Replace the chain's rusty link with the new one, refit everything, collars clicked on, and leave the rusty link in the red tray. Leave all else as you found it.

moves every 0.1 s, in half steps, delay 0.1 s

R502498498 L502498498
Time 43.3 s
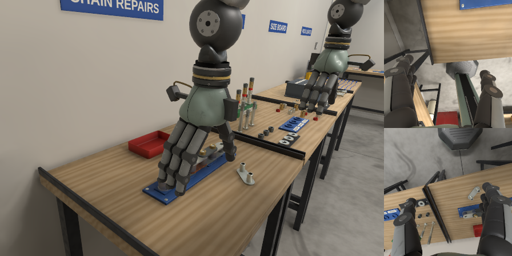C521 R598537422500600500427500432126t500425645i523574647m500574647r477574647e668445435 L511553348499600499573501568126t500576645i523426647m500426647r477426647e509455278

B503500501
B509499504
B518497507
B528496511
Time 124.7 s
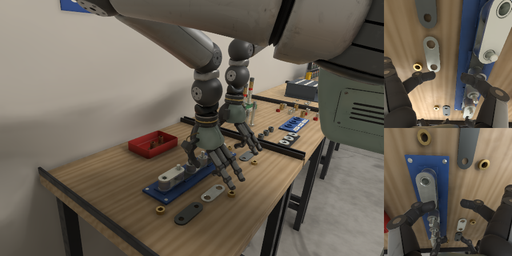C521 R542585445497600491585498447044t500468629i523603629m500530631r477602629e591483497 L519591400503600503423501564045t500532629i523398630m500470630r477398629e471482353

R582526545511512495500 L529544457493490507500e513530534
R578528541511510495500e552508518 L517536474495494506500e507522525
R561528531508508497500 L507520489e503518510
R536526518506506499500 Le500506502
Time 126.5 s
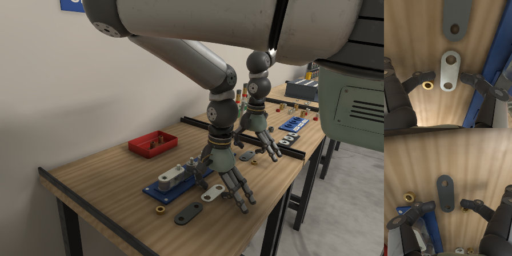C521 R560594455500600500580500439044t500468629i523603629m500530631r477603629e604487501 L523601394499600499420500560039t500529629i523397629m500472630r477398629e473489359

Lm500505500
Lm500504500
Lt500498500m500504500
Lt500502500m500504500
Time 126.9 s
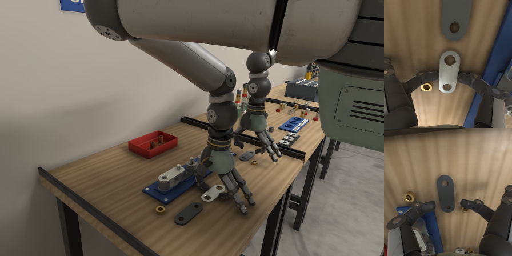C521 R560594455500600500580500439044t500468629i523603629m500530631r477603629e604487501 L523601394499600500420499560031t500526629i523397629m500477630r477398629e473489359

L502502496m500501500
Lt500498499i500502501m500504498r500501501
Li500504503m500503499r500502502
Lt500496499i500506505m500504499r500503503
L500500498i500504503r500504503
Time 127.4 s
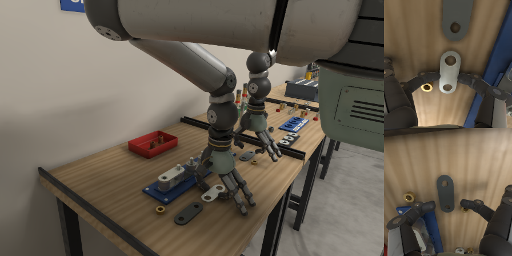C521 R560594455500600500580500439044t500468629i523603629m500530631r477603629e604487501 L523601394499600500420499560029t500526628i523400631m500479629r477399630e473489359

L500492498i500504504r500505504
L500486498i500505504m500504499r500505504
L500482498t500497500i500505504m500504499
L500476502t500496499i500502502m500506498r500504503
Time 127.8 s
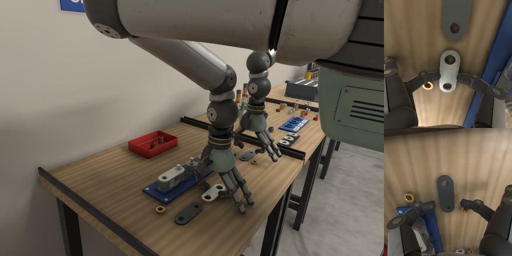C521 R560594455500600500580500439044t500468629i523603629m500530631r477603629e604487501 L523599394499600499420500560028t500525628i523405635m500479630r477404634e473488359

L494464515t500495499i500503502m500507498r500504503
L486454535t500494498m500508497r500505504
L476450560i500502501m500509497r500505503
L469454579t500493497i500503502m500510495r500505503
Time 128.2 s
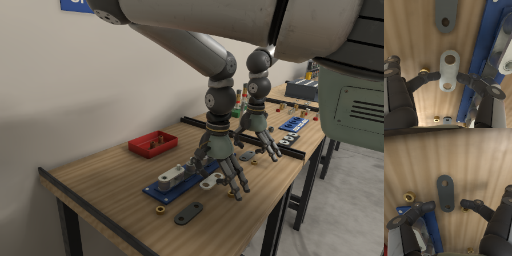C521 R560594455500600500580500439044t500468629i523603629m500530631r477603629e604487501 L520590402499600500420499560028t500524629i523408637m500479631r477409638e474481359

L467458587i500505503m500511495r500504503e521466528
L467462587t500492497i500506503m500512494r500503502
L473476567i500505503m500513494r500504502
L481490548502500500500t500491496i500504503m500514493
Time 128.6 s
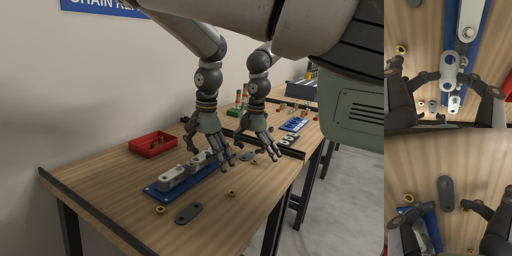C521 R560594455500600499580500439044t500468629i523603629m500530631r477603629e604487501 L512583420499600499420500560027t500524629i523413640m500479631r477414641e479476366

L492500521t500490496i500504502m500515493r500504502
L498500504t500489495i500505502m500516492r500504502
hold
Li500503502r500504502
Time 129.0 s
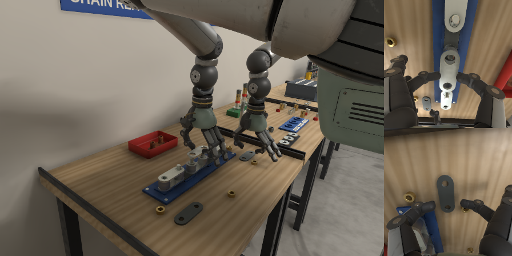C521 R560594455500600500580500439044t500468629i523603629m500530631r477603629e604487501 L511583423499600500420499560027t500524630i523419643m500479631r477418643e480476367

L500500498
L500506498502500502500i500503502r500503501
L498514498504500502500
L500520498
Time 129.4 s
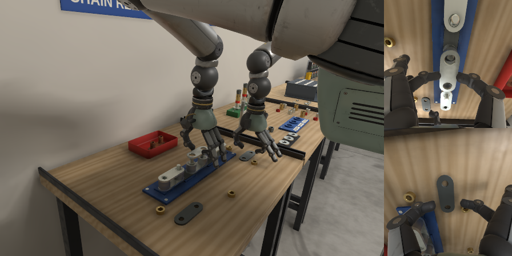C521 R560594455500600500580500439044t500468629i523603629m500530631r477603629e604487501 L511585424498600501420498560027t500524630i523421645m500479631r477422645e479477367

R500498498 L500524498
L500524498
L500520498
L500510498
